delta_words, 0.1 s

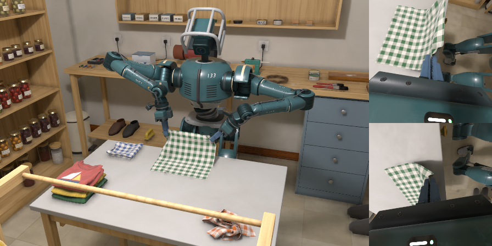R -107 752 1555, 12 98 -15, 32 11 94, 2. L 119 751 1476, -67 72 17, 31 6 95, 3. Base. Camera 1661, -1 41 91, 100 2 0

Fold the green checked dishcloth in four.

R right 7 away 21 tipaway 2 ccw 1 tipright 1 close 2 L right 7 down 1 away 22 tipaway 2 cw 1 tipright 1 open 2 B500500500
